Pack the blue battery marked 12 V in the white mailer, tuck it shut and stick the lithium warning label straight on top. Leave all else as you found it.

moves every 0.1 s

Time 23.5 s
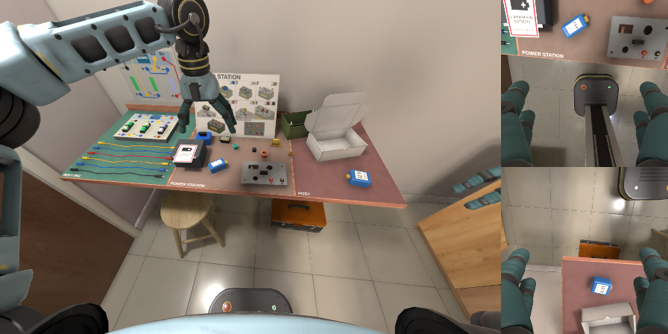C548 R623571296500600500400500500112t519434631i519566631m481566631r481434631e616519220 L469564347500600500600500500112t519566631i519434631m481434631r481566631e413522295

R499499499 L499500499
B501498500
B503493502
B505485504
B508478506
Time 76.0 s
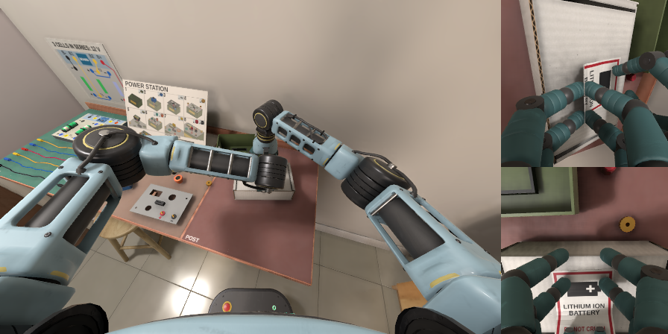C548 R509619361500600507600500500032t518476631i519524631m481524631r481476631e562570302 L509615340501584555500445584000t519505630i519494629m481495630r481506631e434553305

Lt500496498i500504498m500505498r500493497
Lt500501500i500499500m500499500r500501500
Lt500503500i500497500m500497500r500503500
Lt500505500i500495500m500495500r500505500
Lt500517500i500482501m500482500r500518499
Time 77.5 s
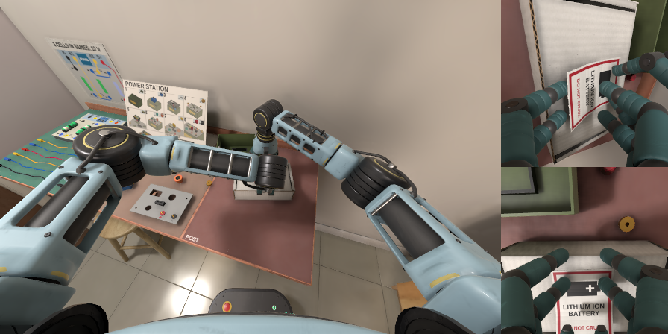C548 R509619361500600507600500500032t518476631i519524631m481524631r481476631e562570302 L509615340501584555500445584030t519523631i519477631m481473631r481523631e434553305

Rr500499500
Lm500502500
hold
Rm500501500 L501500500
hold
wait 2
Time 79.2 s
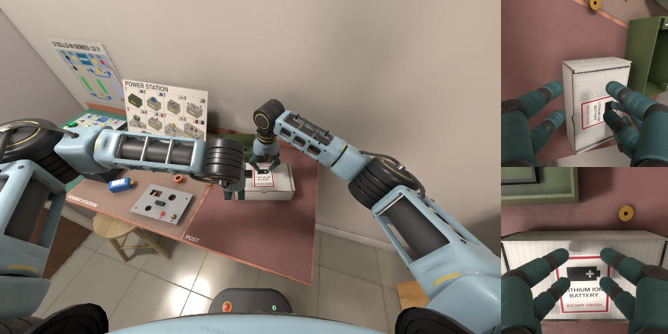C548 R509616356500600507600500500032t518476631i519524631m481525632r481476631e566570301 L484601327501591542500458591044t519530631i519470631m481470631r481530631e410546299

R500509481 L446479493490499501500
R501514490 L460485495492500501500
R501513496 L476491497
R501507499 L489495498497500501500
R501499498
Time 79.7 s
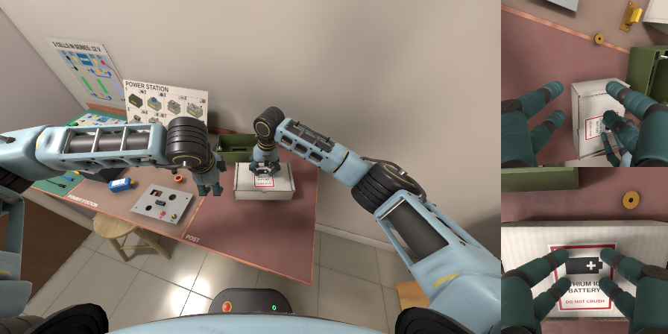C548 R509619353500600507600500500032t518476631i519524631m481524631r481476631e568573300 L471596325501594535500465594044t519530631i519470631m481470631r481530631e396544290

R501494497
R501491490m500500501
R501490483
R500494477
R500500476 L500500498
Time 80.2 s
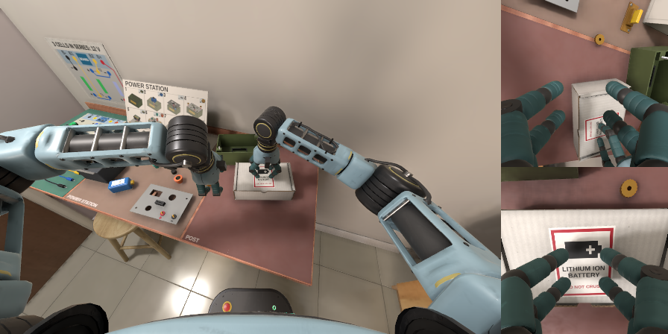C548 R509617348500600507600500500032t518476631i519524631m481524631r481476631e571573299 L471596325500594534500466594044t519530631i519470631m481470631r481530631e396544290

R500508483
R500514491e504504497
R500513496
R501506498
R501496498
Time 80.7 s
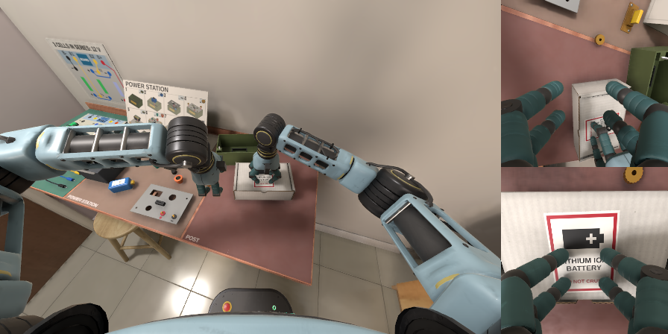C548 R509619345500600507600500500032t518476631i519524631m481524631r481476631e573575299 L470597325500594534500466594044t519530631i519470631m481470631r481530631e396544290

R503485498
R511470496
R523459492500500500500
R539456487499500500500
R553458483498500500500e544481489
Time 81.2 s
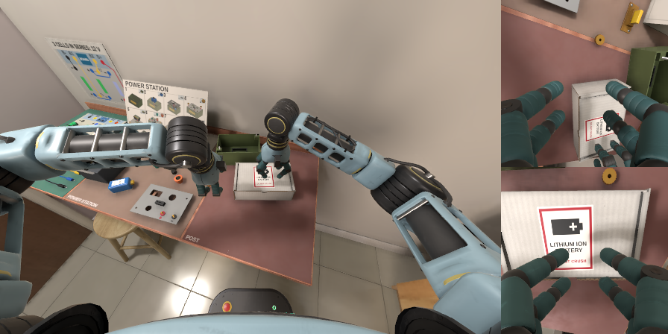C548 R518607342500600507600500500032t518476631i519524631m481524632r481476631e578571298 L470597325500594534500466594044t519530631i519470631m481470631r481530631e396544290

R560461481e553471484
R560465481497500499500e554466480
R550472483e542468482
R537478486e530474485
R522487491498500500500e518483490
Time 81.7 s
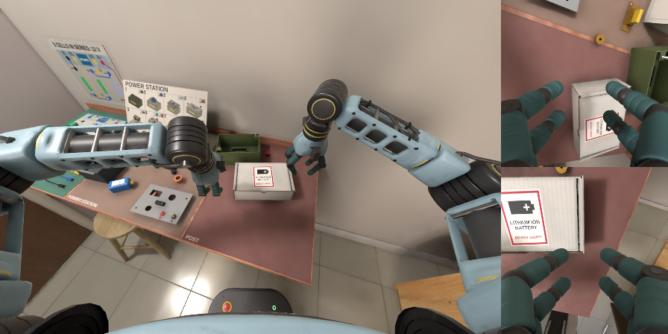C548 R538595336500600505600500500032t518476631i519524631m481524632r481476631e597560291 L470597325500594534500466594044t519530631i519470631m481470631r481530631e395544290

hold
hold
R501499499
hold
R500499499
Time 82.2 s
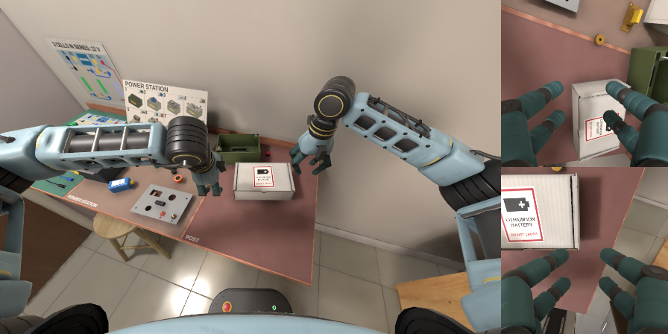C548 R539594335500600504600500500032t518476631i519524631m481524632r481476631e600558290 L470597325500594534500466594044t519530631i519470631m481470631r481530631e396544290

hold
hold
R499499499
hold
hold
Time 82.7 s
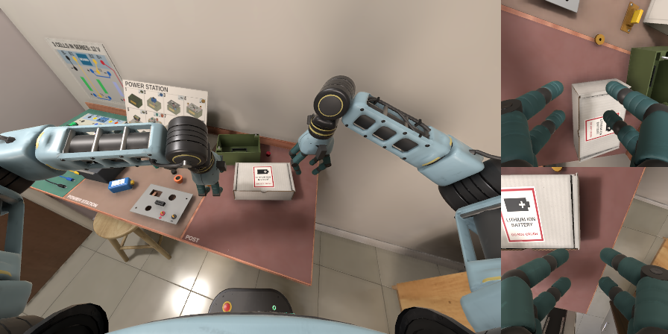C548 R539594335500600503600500500032t518476631i519524631m481524632r481476631e599558290 L470597325500594534500466594044t519530631i519470631m481470631r481530631e396544290

hold
hold
hold
hold
hold
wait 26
done
